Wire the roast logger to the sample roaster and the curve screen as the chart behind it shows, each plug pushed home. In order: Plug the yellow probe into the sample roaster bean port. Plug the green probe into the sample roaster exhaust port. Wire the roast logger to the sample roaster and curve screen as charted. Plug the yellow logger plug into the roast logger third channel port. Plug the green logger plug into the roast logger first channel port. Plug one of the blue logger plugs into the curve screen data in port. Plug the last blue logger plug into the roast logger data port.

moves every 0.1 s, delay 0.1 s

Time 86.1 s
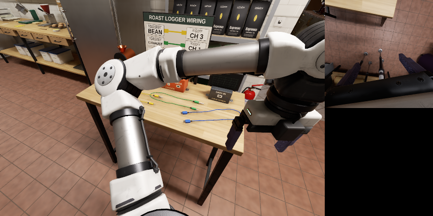C542 R561580300500600501600500497110e478550325

hold
B501501500
B502503498
B505507497
B508511495
B510514494
B513517492
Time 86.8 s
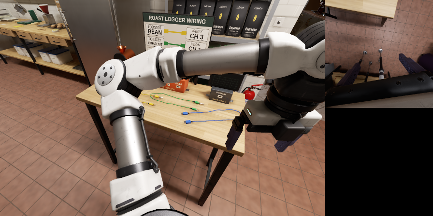C542 R561580300500600501600500497110e478550325

B515521490
B518524488
B520527487
B522530486
B524533485
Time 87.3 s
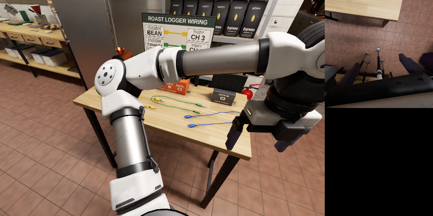C542 R561580300500600501600500497110e477550326

B526535483
B527538482
B529540481
B531542481
B532543480
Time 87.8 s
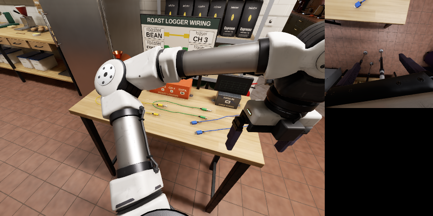C542 R561580300500600501600500497110e477550327

B533544479
B534545478
B535547478
B535548477
B535548477
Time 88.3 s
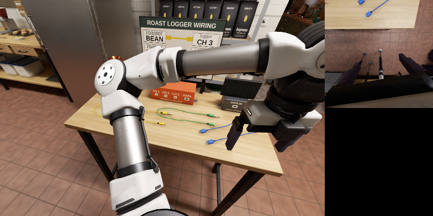C542 R561580300500600501600500497110e477550327

B535547477
B536547478
B535547478
B535547478
B534546478
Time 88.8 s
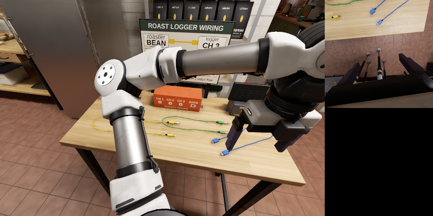C542 R561580300500600501600500497110e477550326

B533544479
B531542480
B530541481
B529540481
B528537482
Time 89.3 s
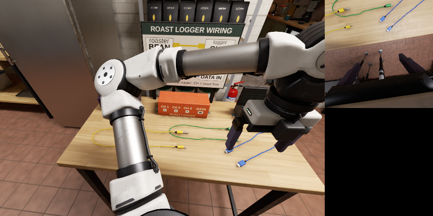C542 R561580300500600501600500497110e477550326

B526534484
B523532485
B521530486
B519527487
B517523489
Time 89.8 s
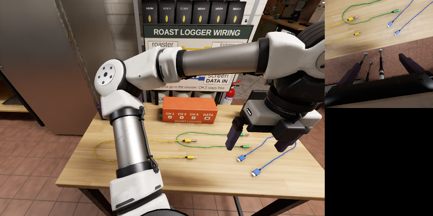C542 R561580300500600501600500497110e478550326

B515520491
B512516492
B510513494
B507510495
B504507497
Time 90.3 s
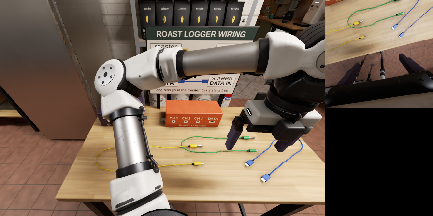C542 R561580300500600501600500497110e478550325

hold
hold
hold
hold
hold
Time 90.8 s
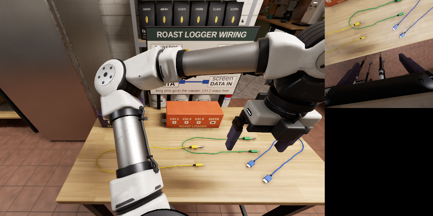C542 R561580300500600501600500497110e478550325

hold
hold
R496503508501504500460
R491507516503509500460
R486513523505514499460e478511496
R484518527506517499500e471509492
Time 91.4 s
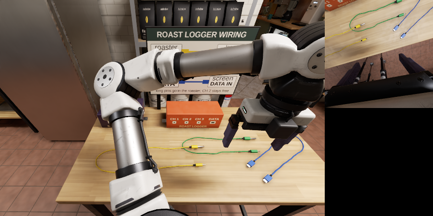C542 R559582304501600503599500489108e474554325

R483521528507519499460e467507488
R485523528506519498460e469512489
R485524527506519498462e468511487
R486525525506519497500e470517488
R487526524506519497500e472526491
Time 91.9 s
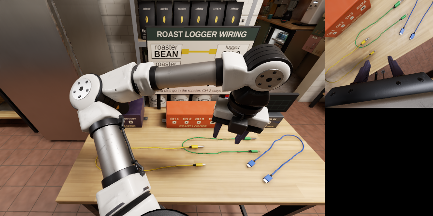C542 R550593318506599513590500457036e458560319

R488528523506519496500
R488529523506519496500
R488529522506519496500
R489529521505519496500
R489529520504519496500
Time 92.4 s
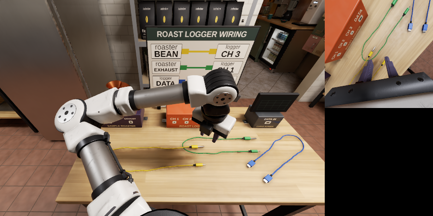C542 R544609331519596519569500427034e446579314

R490529519504519495500
R490528518504517495500
R493524513503513496500
R496519508502508498500
R498511503
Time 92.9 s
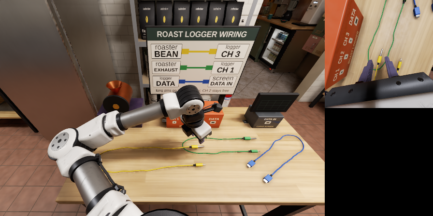C542 R539621338530594517549501413034e439596306

hold
R500500500500500500500
hold
hold
R500509501500502500500
R501519501500503500500
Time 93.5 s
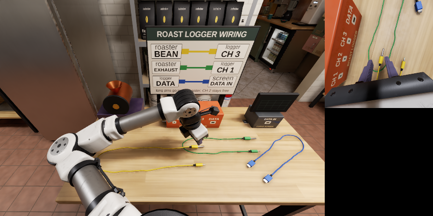C542 R539624339530594517547501412034e438597306

R501525501
R501523501500502500500
R500518500
R500513500
R500509500
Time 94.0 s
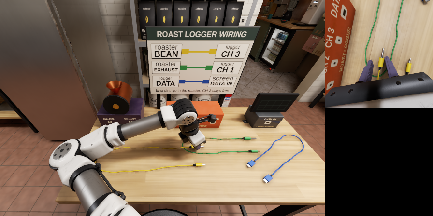C542 R539634339531594516544501410034e438603303

R500506500
hold
R500501500
R500501500
hold
hold
R500501500500500500466
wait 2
